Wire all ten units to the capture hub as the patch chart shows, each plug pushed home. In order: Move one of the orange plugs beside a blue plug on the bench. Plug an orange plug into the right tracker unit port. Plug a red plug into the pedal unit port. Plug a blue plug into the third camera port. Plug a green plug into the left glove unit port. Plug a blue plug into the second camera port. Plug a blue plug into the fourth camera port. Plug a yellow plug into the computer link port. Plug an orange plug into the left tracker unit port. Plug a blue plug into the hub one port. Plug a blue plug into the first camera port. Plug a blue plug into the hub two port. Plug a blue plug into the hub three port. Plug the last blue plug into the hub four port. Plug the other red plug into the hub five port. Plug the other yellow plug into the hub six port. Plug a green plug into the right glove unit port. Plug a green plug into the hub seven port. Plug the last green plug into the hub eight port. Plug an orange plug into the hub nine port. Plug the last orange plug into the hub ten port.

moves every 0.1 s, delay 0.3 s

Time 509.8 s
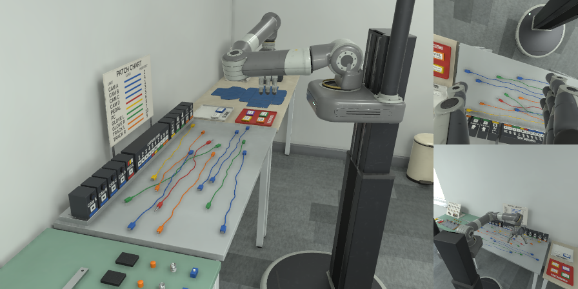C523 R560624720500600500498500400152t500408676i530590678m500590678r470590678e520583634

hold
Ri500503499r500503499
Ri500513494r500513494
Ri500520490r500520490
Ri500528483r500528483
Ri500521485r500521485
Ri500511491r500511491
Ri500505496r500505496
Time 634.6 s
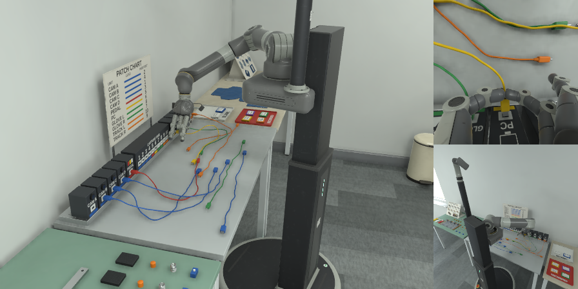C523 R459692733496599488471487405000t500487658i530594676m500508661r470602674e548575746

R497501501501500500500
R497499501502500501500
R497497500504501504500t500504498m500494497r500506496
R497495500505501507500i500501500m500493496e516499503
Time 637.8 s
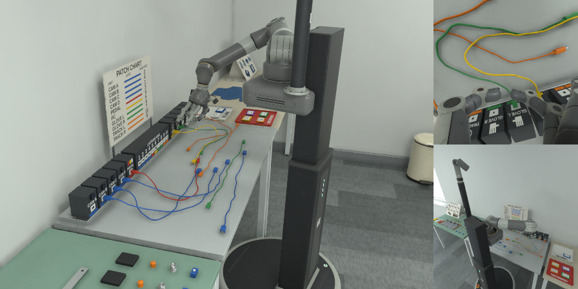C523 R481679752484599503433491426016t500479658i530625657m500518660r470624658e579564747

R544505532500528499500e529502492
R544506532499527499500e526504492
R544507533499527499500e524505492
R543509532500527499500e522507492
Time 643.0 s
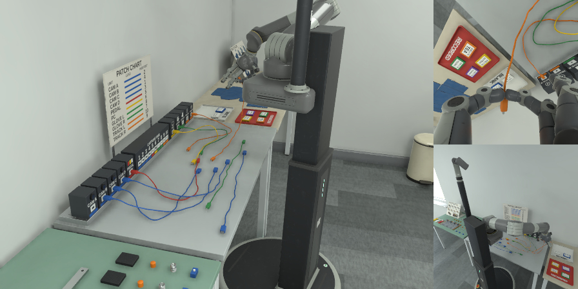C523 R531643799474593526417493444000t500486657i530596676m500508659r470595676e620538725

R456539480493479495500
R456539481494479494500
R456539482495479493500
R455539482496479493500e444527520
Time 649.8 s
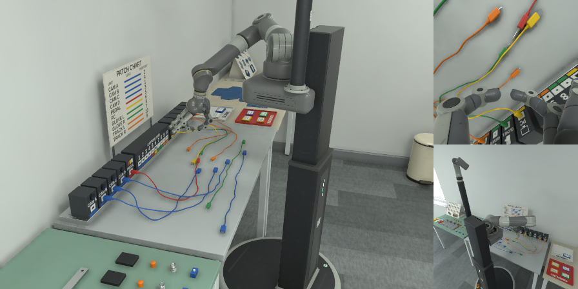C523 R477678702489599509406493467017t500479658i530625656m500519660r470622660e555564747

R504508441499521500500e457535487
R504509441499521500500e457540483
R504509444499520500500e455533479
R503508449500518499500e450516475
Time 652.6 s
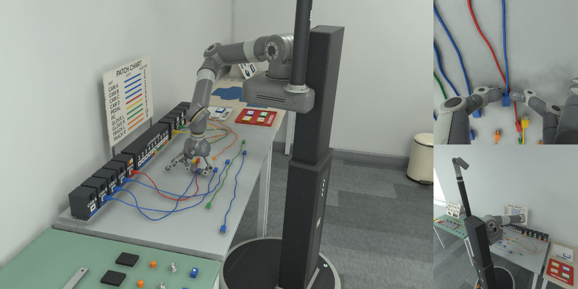C523 R482701641498599512405494532012t500481657i530625657m500517660r470624657e502592721

R499504500
R498503500
hold
hold
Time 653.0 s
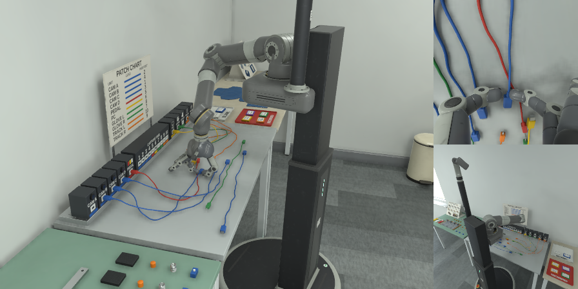C523 R485703640498599512405494532012t500481657i530625657m500516660r470625657e502593720

R498500501
R496499502
R496499502m500502502
R497500502
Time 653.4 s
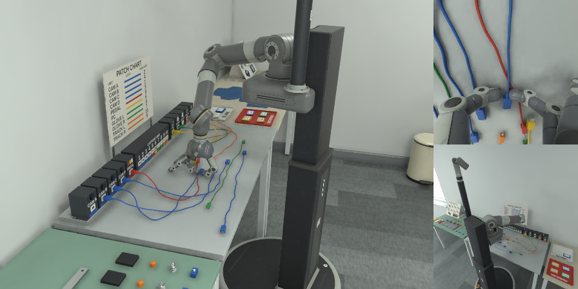C523 R484703641498599512405494532011t500481657i530625657m500516659r470625657e502593720

hold
R499502501
hold
hold
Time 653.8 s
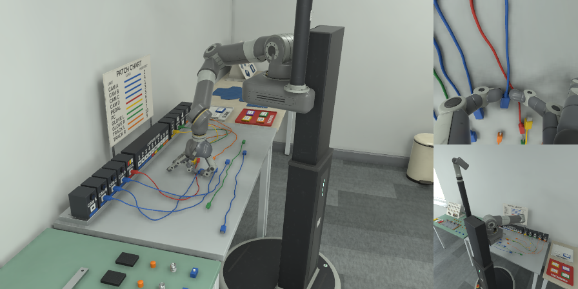C523 R483703641498599512405494532012t500481657i530625657m500516660r470625657e502592720

hold
Rm500503502
hold
hold
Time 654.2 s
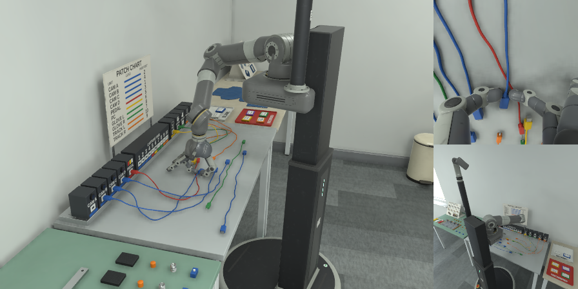C523 R483703641497599512405494532011t500481657i530625657m500516659r470625657e502592720

Rt500505500m500496501
hold
Rm500496501
Rt500499500m500499500
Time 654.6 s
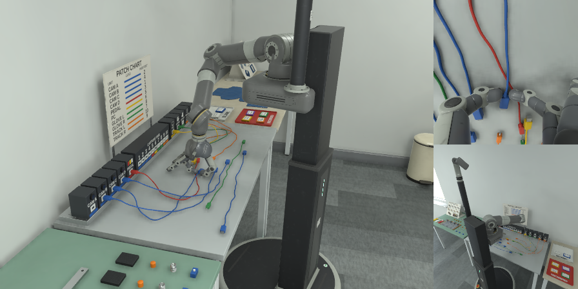C523 R483703641497599512405494532010t500482657i530625657m500515659r470625657e502592720

Rt500501499i500499501m500496498r500498502
Rt500503498i500495504m500493497r500494505
Rt500505498i500492507m500492497r500493506
Rt500504498i500493506r500493506
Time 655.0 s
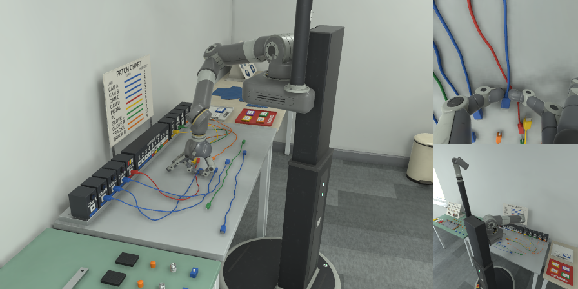C523 R482703641497599512405493532007t500484658i530625657m500514660r470625657e502592721

R501494500t500504498i500492506m500495498r500492506
R501484500500499500500i500491506r500492506
R496474499500493500500i500493505r500492506e499482505
R489467498500483500500i500492505m500494498r500492505
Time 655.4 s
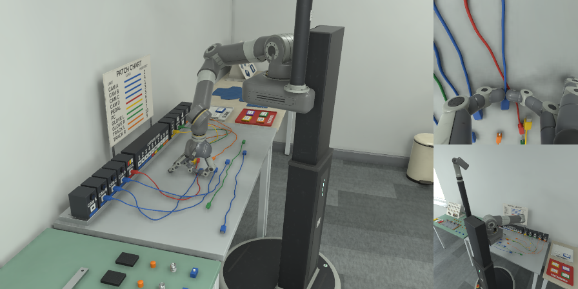C523 R483702641498599512405494532000t500487657i530616664m500510659r470616664e502592721

R482466497500473501500i500492505r500495503
R477470496499465501500t500504499m500494497
R473475496499461501500i500495503r500496502
R472478496499460501500e498467498
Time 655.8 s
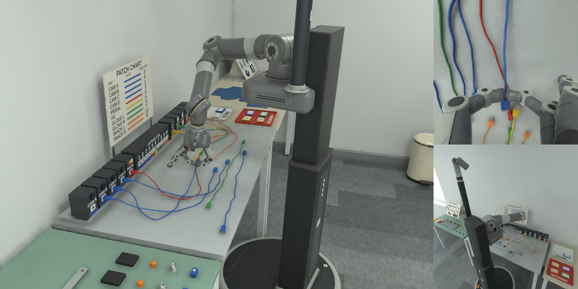C523 R478689640493599511401493507000t500487657i530606671m500509659r470606671e499579721

R471483495499460501500i500497501m500494497r500495503e500474499
R469489495498459501500t500504498r500496502e499479496
R467497495498460501500i500498501e496484493
R465505496498462501500i500496502r500498501e495493494
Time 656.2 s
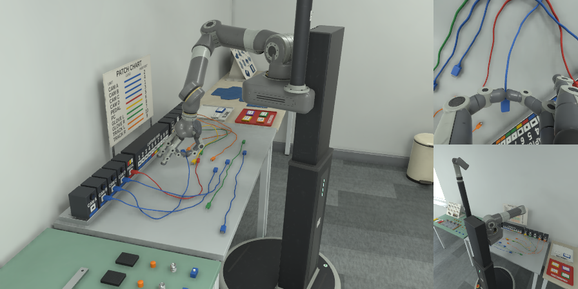C523 R466679638487599504415491448000t500488657i530601674m500509659r470602673e497564719

R463512498498466500500r500498501e492502492
R460517502499474500500e490509491
R461519505499482501500
R469516506499491501500
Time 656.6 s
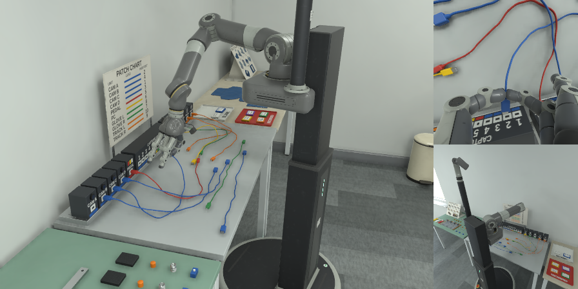C523 R450680636488599494459489410000t500488657i530597676m500509659r470599675e495559716

R479512506
R488507504
R493504502
R497502501500500500500
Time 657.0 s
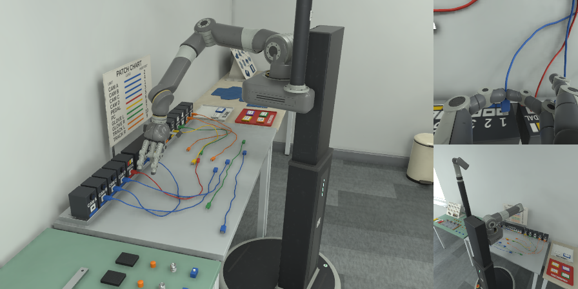C523 R436687638489599491475488404000t500488657i530596676m500509659r470598675e491565712

R499501501
hold
hold
Ri500505498r500503498
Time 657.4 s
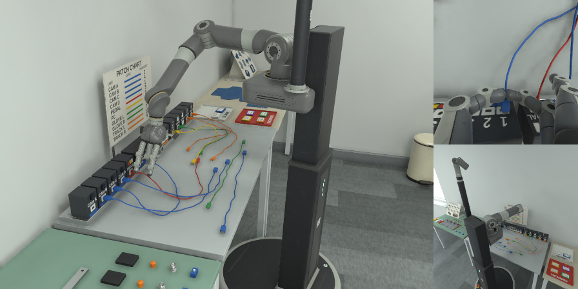C523 R434689638489599491475488404000t500488657i530596676m500509659r470598675e490566711

Ri500506497r500506497
Ri500506497
Ri500506497r500506497
Ri500506497r500505497
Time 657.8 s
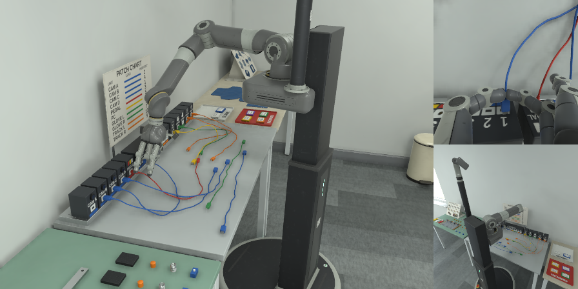C523 R434689638489599491475488404000t500488657i530600675m500509659r470600674e490566712

Ri500505497r500505497
Ri500505496r500505497
Ri500505497r500505496
hold
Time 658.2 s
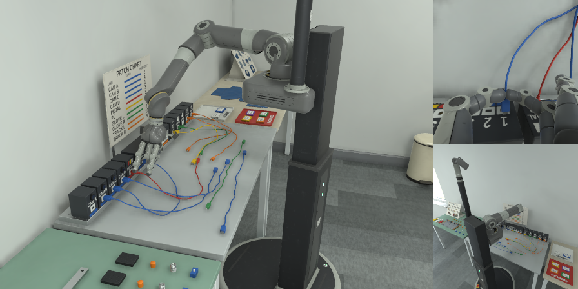C523 R434689638489599491475488404000t500488657i530607671m500509659r470607670e490566712

hold
R500501500
R499503502499499500500
R499504503499499499500
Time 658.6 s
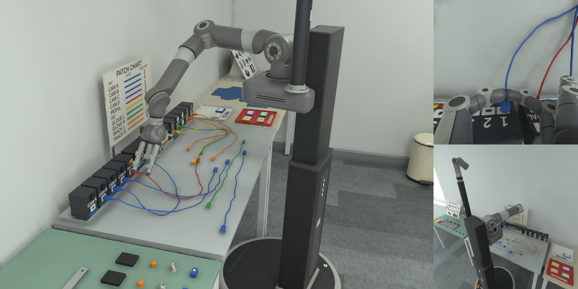C523 R434689638489599491475488404000t500488657i530612667m500509659r470612667e490566712

R499504503499499499500
R498505502499499499500
R497505502
R497504502
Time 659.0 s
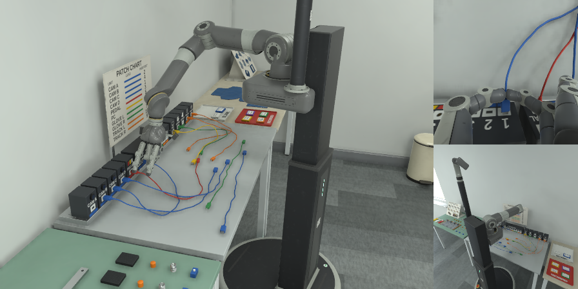C523 R434690639490599489476487404000t500488657i530611668m500509659r470612666e491567712

R498504501499499499500
R498504501
R497503501
R497503501
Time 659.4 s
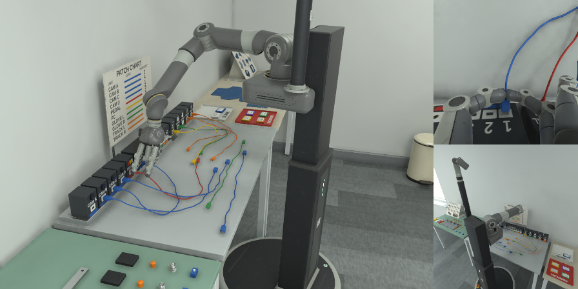C523 R432693640491599488476486404000t500488657i530611668m500509659r470612666e490569712

R497503500
R497501501501500500500
R497499501502500500500
R496497501502500501500e498500499
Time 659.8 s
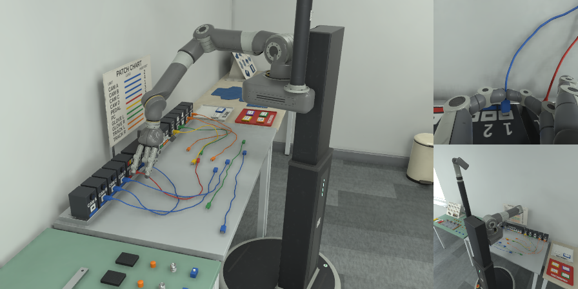C523 R431694640492599488477486404000t500488657i530611668m500509659r470612666e490570711

R496495500503501503500e500497500
R496494500503501505500e497492496
R495494499503500505500i500502499r500505496e498490497
R494494499504499504500t500503498m500495497
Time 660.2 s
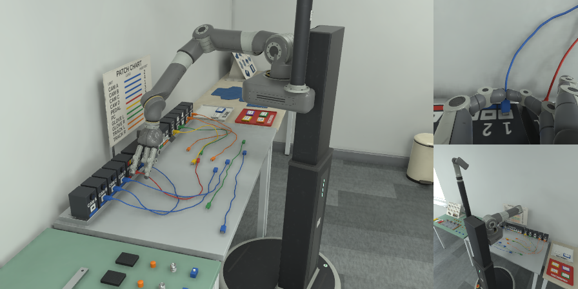C523 R431693640490599491476489404000t500488657i530611668m500509660r470612666e489570710

R493494500503499503500r500505496
R492496501500498503500i500502498r500505496
R492498503498497502500i500502498
R491499504499497501500i500504497m500495498
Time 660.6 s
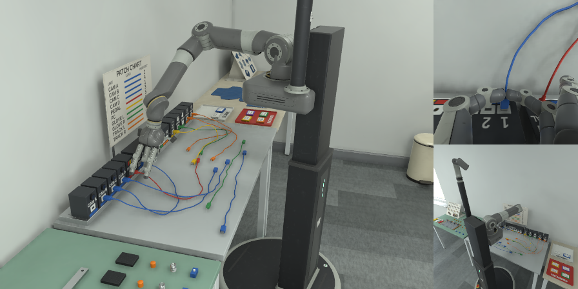C523 R430691639485599495477492403000t500487658i530613667m500510660r470617663e488566708

R491499503500498501500
R490499502500498501500
hold
Ri500503498r500501499
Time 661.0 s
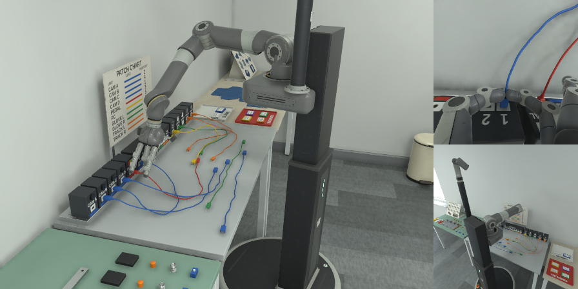C523 R430691640484598493480490402000t500486658i530617664m500510659r470620660e489567710

hold
R493498501t500503499
Ri500502498
R494499501t500495500i500505496m500508501r500502499
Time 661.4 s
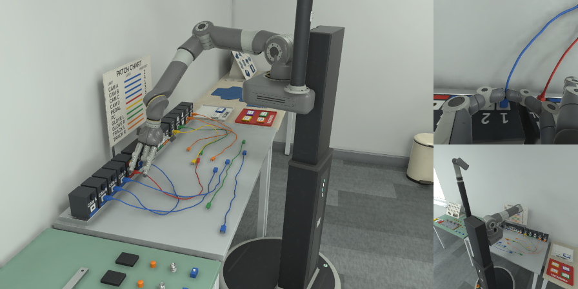C523 R429691640484598493481490402000t500486658i530619662m500510660r470621660e489567710

R498499500t500491500m500511500
R501500500t500490500m500513501r500502498
Rt500492500i500505496m500505500r500502499
R501500501m500500501
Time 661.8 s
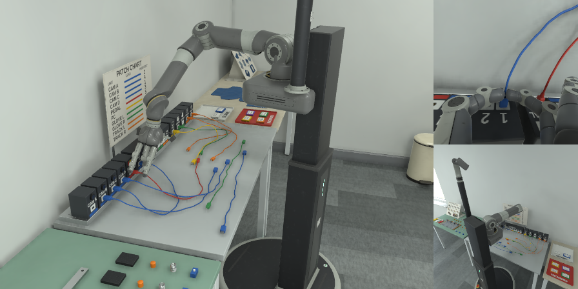C523 R429691640483598493481490402008t500483658i530620661m500515660r470623658e489566710

Rt500501500m500498500
R502496499
R505485496500499500500t500503500
R512477488500495500500
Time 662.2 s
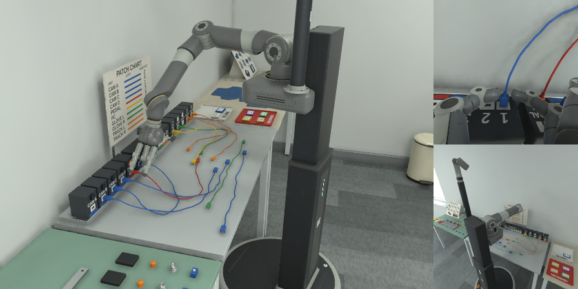C523 R429691640483598493482490402020t500476658i530624657m500519661r470625657e489566710

R523481472500487499500e497484494
R532487459501481499500e492490488
R535490455501480499500e488490481
R536492454501479499500e487491480
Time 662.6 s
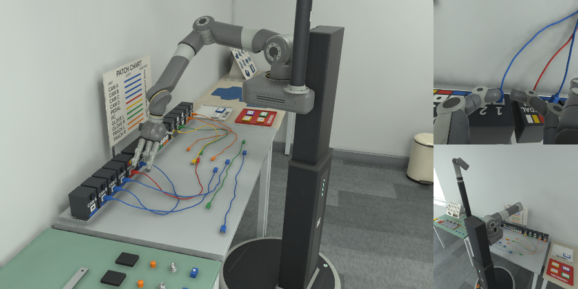C523 R435683634484598491492490401017t500479658i530625657m500519660r470625657e489560709

R536492454501479499500e485494475
R536493454501479499500e485495474
R536495454500479499500
R536498455500479499500
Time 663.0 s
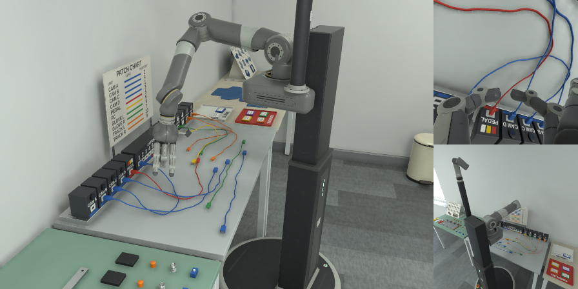C523 R451679613488599489524492403017t500479658i530625657m500519660r470625657e483556700

R536500454501479499500e483501462
R536502454501479499500e484505460
R536504454500478499500e486506457
R536505454500478500500e487507455
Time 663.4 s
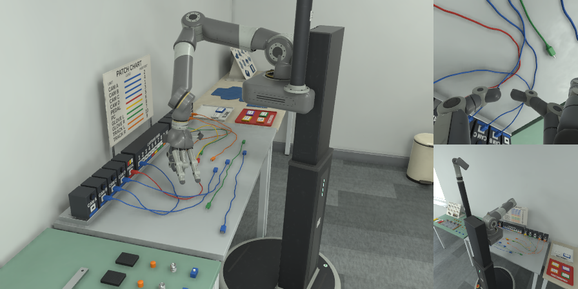C523 R468678593493599487554493416017t500479658i530625657m500519660r470625657e476555684

R536505454501479500500e489508452
R536507455501479500500
R536508455500479500500
R535508456500480500500e499512449
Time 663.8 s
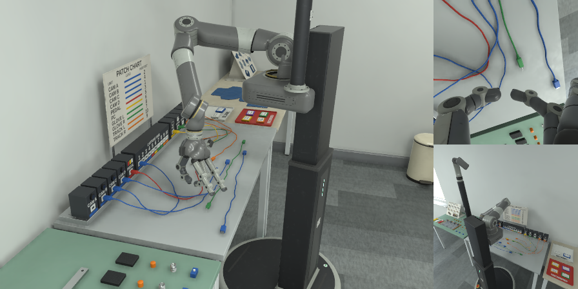C523 R484680572498599487579494439017t500479658i530625657m500519660r470625657e470558663

R532508460500481500500
R527507465500484500500
R522506472500487500500
R517505480500490500500
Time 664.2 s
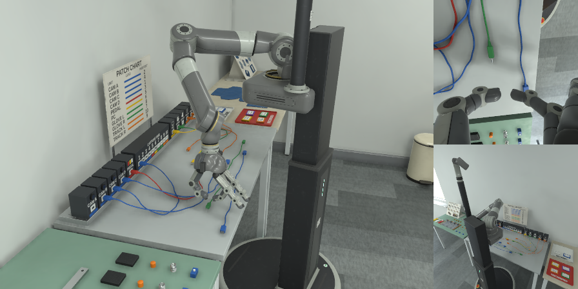C523 R500684553502599488594494466017t500479658i530625657m500519660r470625657e470562639

R510503487500494500500
R506502493499497500500
R503501497e500504499
R501500499500499500500e499504502
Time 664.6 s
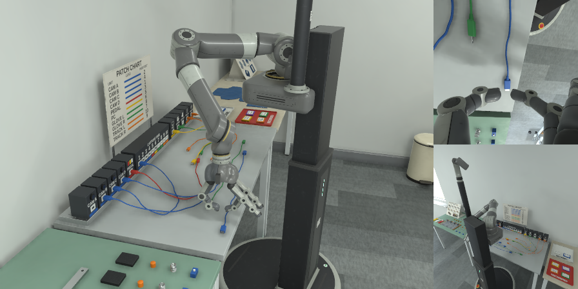C523 R508687543503599489598495481017t500479658i530625657m500519660r470625657e472564626

Re500503500
hold
hold
hold
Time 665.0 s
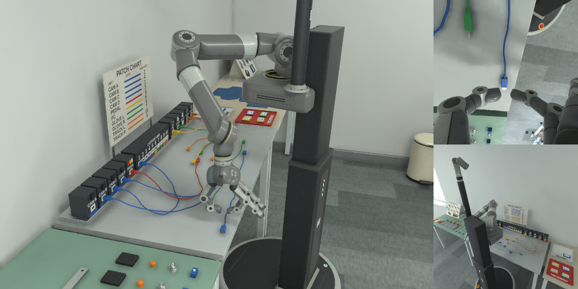C523 R509687542503599489598495483017t500479658i530625657m500519660r470625657e472566626

R502509504500500499500
R503520506
R502527506
R502528505
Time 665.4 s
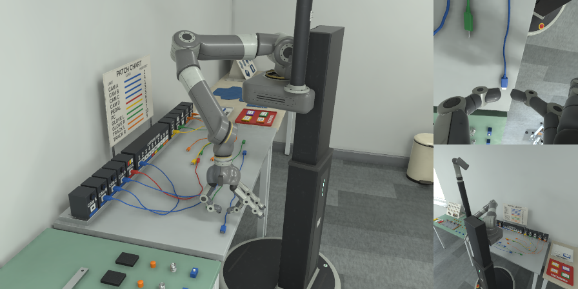C523 R509689543504599489598494483017t500479658i530625657m500519660r470625657e472567626

R502523502499500500500
R501515500
R500508500e500510502
R500504499e500508502
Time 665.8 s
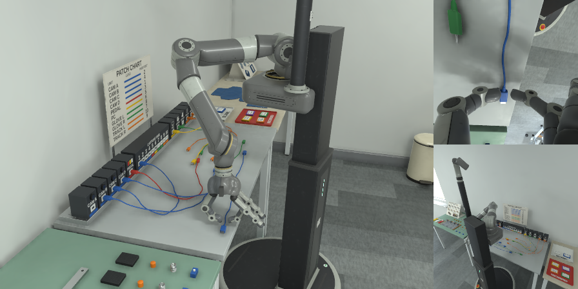C523 R510700544505599489598494483017t500479658i530625657m500519660r470625657e473574625

R500502499e500501500
R499501499
hold
R500500500
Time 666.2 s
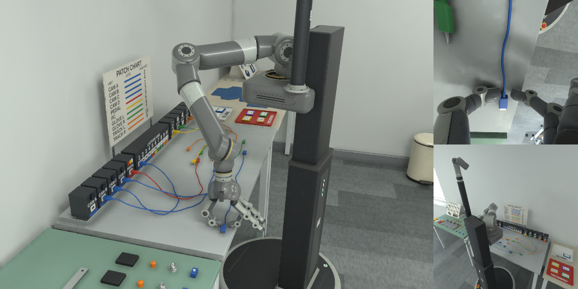C523 R510703544505599488598494483017t500479658i530625657m500519660r470625657e473577625

Rt500500501
hold
Rt500503501m500495500
Rt500504500
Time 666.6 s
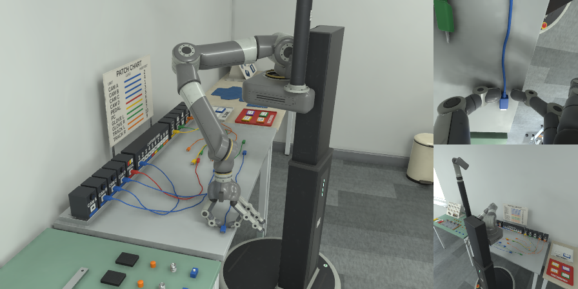C523 R510703544504599488598494483016t500479657i530625657m500519660r470625657e473576624

Rt500504500m500495500
Rt500504500m500495500
Rt500503500m500495500
Rt500504500m500495500
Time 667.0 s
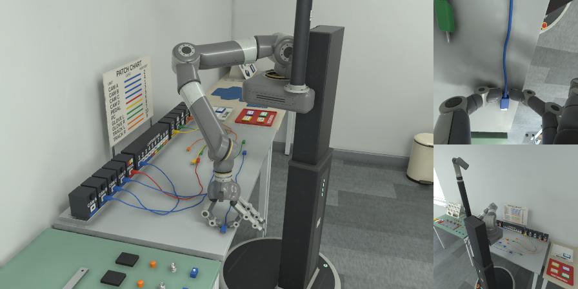C523 R510703544504599488598494483009t500483658i530625657m500515660r470625657e473576624

Rt500504500m500495500
Rt500504500m500499500
Rt500501499i500499501m500496498r500499501
Rt500503498i500496504m500493496r500496503
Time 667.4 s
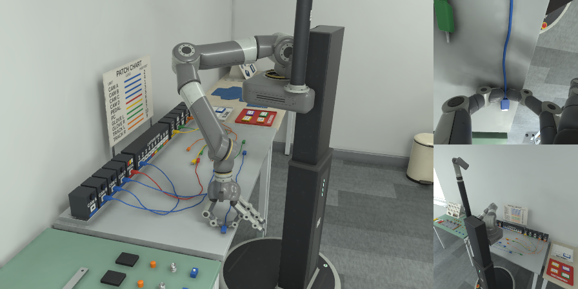C523 R510703544504599488598494483001t500486658i530625657m500510661r470625657e473576625

R500499500i500493506r500494505
R500489500r500493505
R499476500500501500500i500495504r500492506
R497462498498505500500r500492506
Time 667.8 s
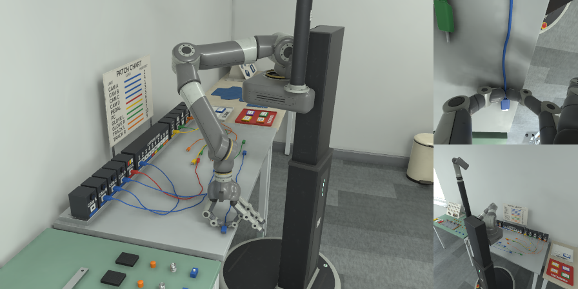C523 R510703544504599488598494483000t500486658i530621660m500509661r470621660e473576625

R493451495495509500500r500493505e496473520
R490446493494512501500i500502499r500494504e496473525
R488444492493514502500e498472524
R487443490492515503500e500470522
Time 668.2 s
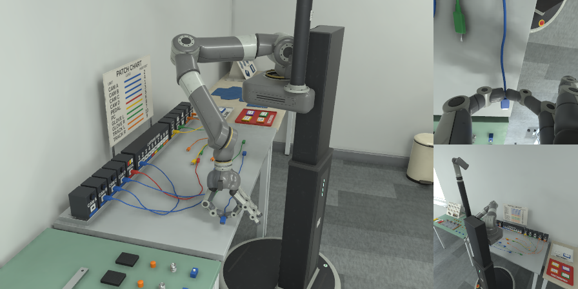C523 R508687543503599484597493476000t500486658i530614666m500509661r470612667e471566630

R487443490492516503500e502471519
R486443491493516504500i500499501e504470515
R485443490492516504500e506470513
R483444490493518504500e507471510
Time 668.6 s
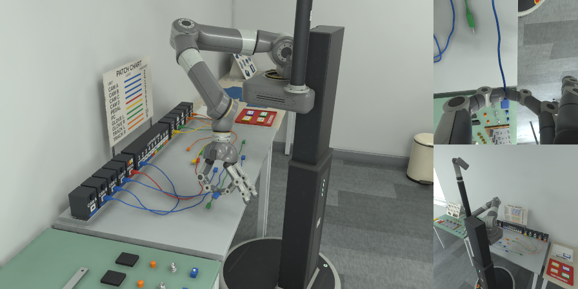C523 R503661538494596473589493455000t500486658i530615665m500509661r470608669e471553640

R477447491494520505500i500500499e508472505
R467455491495523505500e508476500
R456467493497525503500e507482496
R448486497499525501500e503494494
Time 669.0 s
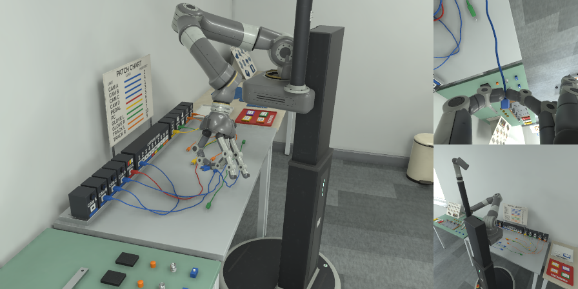C523 R494636534479592466574492433000t500486658i530614666m500509661r470608669e474540644

R443503500500525499500e499505492
R444517502501523497500e495515491
R447526505502521496500e493522491
R450534508501519495500
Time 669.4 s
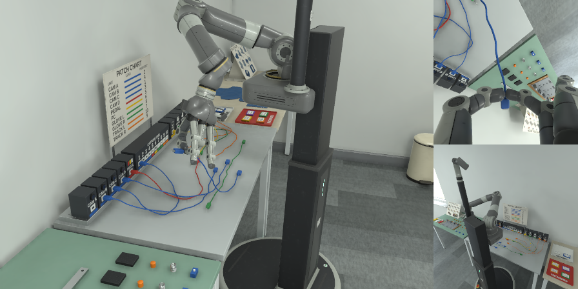C523 R471629532467591475543491410000t500486658i530610669m500509661r470608669e475537642

R454538509500517494500
R458542511500516493500
R462545513500515492500e493538498
R466547514499513492500e494541502
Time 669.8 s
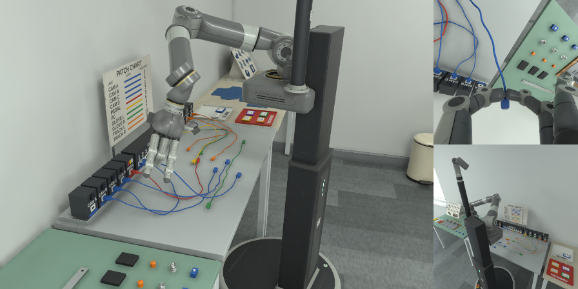C523 R449642535469594487513490401000t500486658i530609669m500509661r470608669e472548639

R468549514498512492500e496541502
R469549514497512492500e497541500
R469548514497511492500e500540498
R465544514497508494500e502539496
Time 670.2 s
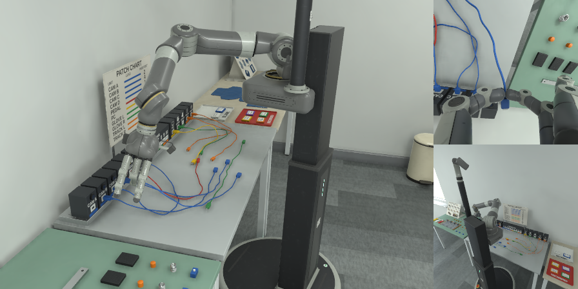C523 R433663541480598492490490401000t500486658i530609669m500509661r470608669e470565638

R464538514498506496500
R469529512
R476518508499501500500
R484510505
